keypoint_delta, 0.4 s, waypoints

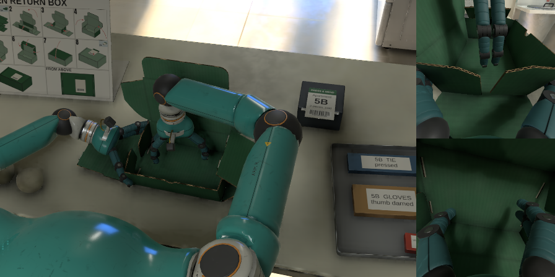R -133 1015 843, 1 100 0, -100 1 4, 110, tips 0 -64 146, 12 63 147, -12 63 147. L -223 1026 861, 91 34 -24, -26 3 -96, 126, tips 0 100 127, 12 -100 130, -12 -97 133. Base. Camera 1061, -4 75 66, 100 6 0

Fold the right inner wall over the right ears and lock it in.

R508462493480499488520499508t500510500i500489500m500490500 L500501500500499500501499500t500497503i500504503m500501501 B500500500
